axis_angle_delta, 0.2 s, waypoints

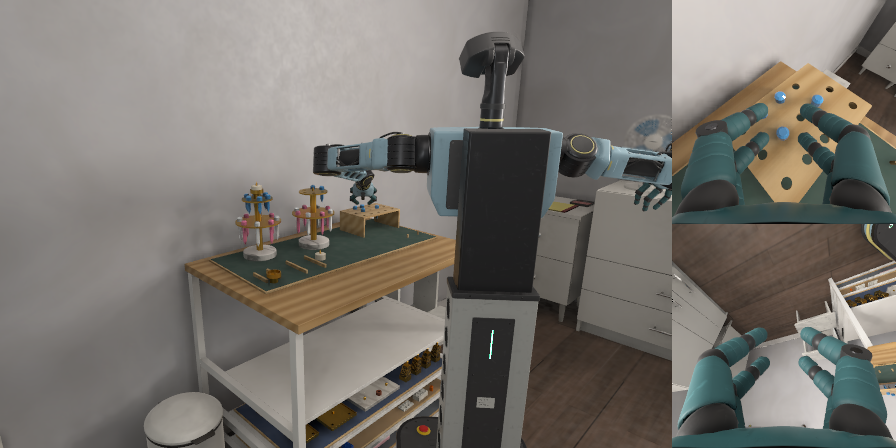R 401 -626 215, 37 18 -91, -45 90 0, 34, tips 18 -25 131, 19 25 131, -19 25 131, -19 -25 131. L 667 361 154, 79 1 -62, 2 -100 0, 33, tips 19 24 131, 19 -24 131, -19 -25 131, -19 24 131. Base. Camera -1276 296 606, 96 9 -28, 9 -100 0

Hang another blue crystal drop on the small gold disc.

right position: 0.0 0.0 0.0; rotation: 0.59 -0.76 -0.27 0.4; gripper: 3.3; thumb: 0.0 0.0 0.0; index: 0.0 0.0 0.0; middle: 0.0 0.0 0.0; ring: 0.0 0.0 0.0
left position: 0.7 0.1 -1.2; rotation: 0.29 0.71 0.64 0.8; gripper: 3.2; thumb: 0.0 0.1 0.0; index: 0.0 0.0 0.0; middle: 0.0 0.0 0.0; ring: 0.0 0.0 0.0
base: 0.0 0.0 -0.1
